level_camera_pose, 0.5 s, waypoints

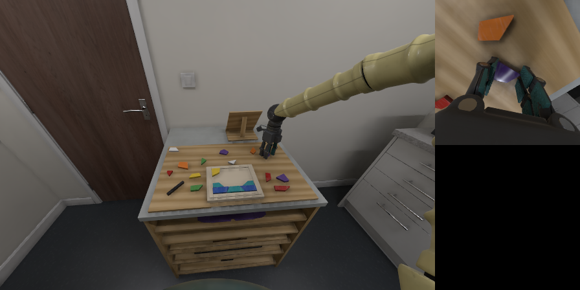R 277 500 634, 0 100 0, 83 0 55, 47. Base. Camera 531, 0 58 82, 100 0 0
R569625408500600500583500555047 B500500500

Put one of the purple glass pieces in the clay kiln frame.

R567616407500600500584500554037
